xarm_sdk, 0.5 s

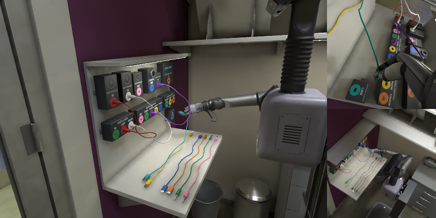R 515 -363 157, 85 -24 -48, 40 88 26, 0, tips 12 31 105, 14 45 106, 6 37 55, -8 36 48. Base. Camera 143 675 534, 42 -86 -30, -90 -43 -4
arm.set_servo_cartesian([514.7, -363.4, 157.2, 151.4, 57.2, 131.1])
arm.set_gripper_position(0)
arm.move_thumb(11.9, 31.0, 105.1)
arm.move_index(13.8, 45.0, 106.0)
arm.move_middle(5.5, 37.1, 54.5)
arm.move_ring(-8.5, 36.0, 48.3)
base.move(0.0, 0.0, 0.0)

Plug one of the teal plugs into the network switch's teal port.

arm.set_servo_cartesian([507.7, -337.5, 204.5, 170.3, 53.4, 167.4])
arm.move_thumb(13.2, 41.2, 102.2)
arm.move_index(15.4, 34.5, 102.9)
arm.move_middle(5.5, 37.1, 55.3)
base.move(0.1, 0.0, 0.0)
